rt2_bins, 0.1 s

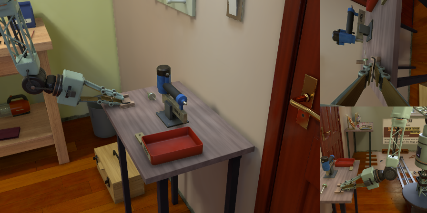R 825 543 28, 91 -10 -40, -40 5 -91, 11. Base. Camera 538 -681 672, 32 81 -48, 92 -38 -3

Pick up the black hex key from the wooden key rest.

0 128 128 128 128 128 128 239 128 128 128
